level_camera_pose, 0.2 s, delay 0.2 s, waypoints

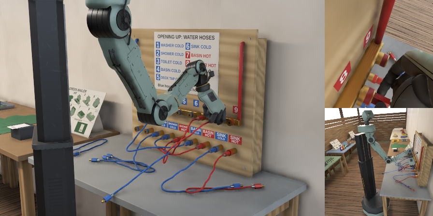R 229 438 1824, -6 89 45, 65 37 -66, 2, tips 18 41 128, 24 71 132, 8 54 76, -14 52 67. Base. Camera 683, 0 20 98, 100 1 0
R557610706494589545565537434002t500500500i500500500m500500500r500500500 B500500500

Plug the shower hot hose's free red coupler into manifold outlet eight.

R558609707496589545565537434000t502506498i501493497r500501500
